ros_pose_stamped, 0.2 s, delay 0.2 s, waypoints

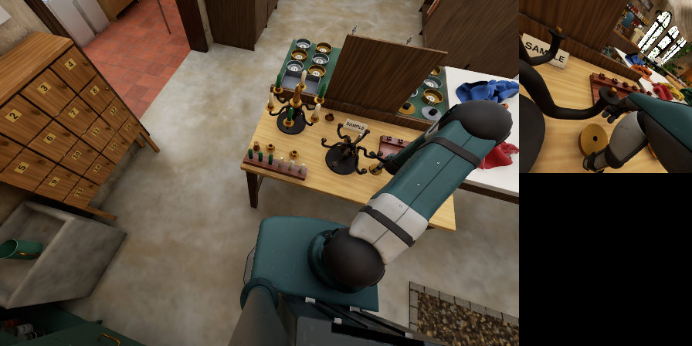R 534 -299 37, 10 9 -99, 71 -70 1, 70, tips 15 4 125, 24 89 125, 6 89 125. Base. Camera 1 183 886, 43 8 -90, 17 -98 0
pose: {position: {x: 0.5340, y: -0.2992, z: 0.0370}, orientation: {x: -0.920, y: -0.387, z: -0.062, w: 0.023}}
gripper: {position: 0.0704}
thumb: {thumb_x: 0.0151, thumb_y: 0.0038, thumb_z: 0.1246}
index: {index_x: 0.0240, index_y: 0.0894, index_z: 0.1251}
middle: {middle_x: 0.0062, middle_y: 0.0890, middle_z: 0.1254}
base: {forward: 0.0000, left: 0.0000, turn_left: 0.000}

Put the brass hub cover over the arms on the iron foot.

pose: {position: {x: 0.5339, y: -0.2991, z: 0.0193}, orientation: {x: -0.919, y: -0.388, z: -0.063, w: 0.024}}
thumb: {thumb_x: 0.0152, thumb_y: 0.0039, thumb_z: 0.1246}
index: {index_x: 0.0239, index_y: 0.0891, index_z: 0.1258}
middle: {middle_x: 0.0062, middle_y: 0.0895, middle_z: 0.1253}
base: {forward: 0.0000, left: 0.0000, turn_left: 0.001}
